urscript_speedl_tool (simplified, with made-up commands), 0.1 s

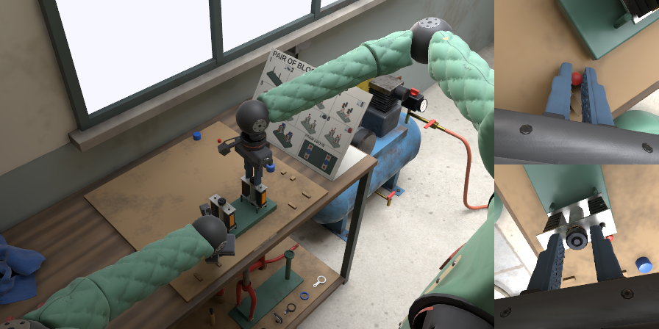R 9 907 965, 0 100 -1, -60 1 80, 28. L -94 1021 791, 1 89 45, 100 0 -3, 12. Camera 1050, -1 66 75, 100 1 0

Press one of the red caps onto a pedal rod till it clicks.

right: speedl(in_tool([0.000, -0.003, -0.001, 0.01, -0.01, -2.06]), a=5)
right: rq_move(189)
left: speedl(in_tool([0.000, 0.000, 0.000, 0.00, 0.00, 0.00]), a=5)
left: rq_move(255)
